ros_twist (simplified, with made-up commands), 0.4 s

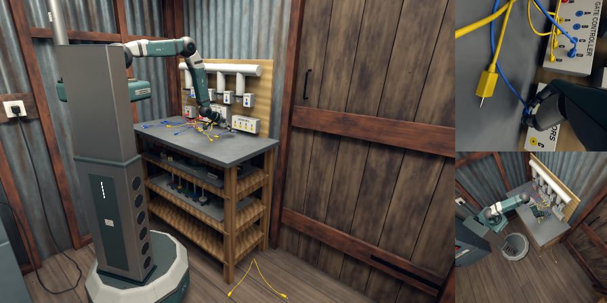R 551 -390 891, 12 -77 -62, 98 19 -4, 0, tips 15 37 124, 17 59 126, 7 45 63. Base. Camera -915 -795 1325, 90 27 -35, 29 -96 1

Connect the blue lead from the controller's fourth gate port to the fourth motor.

twist: {linear: {x: -0.082, y: 0.129, z: 0.181}, angular: {x: -0.20, y: 0.30, z: 0.34}}
gripper: {position: 0.000}
thumb: {thumb_x: 0.002, thumb_y: 0.002, thumb_z: -0.002}
index: {index_x: 0.000, index_y: -0.002, index_z: -0.002}
middle: {middle_x: 0.000, middle_y: 0.000, middle_z: 0.000}
cmd_vel: {linear: {x: 0.000, y: 0.000}, angular: {z: 0.000}}
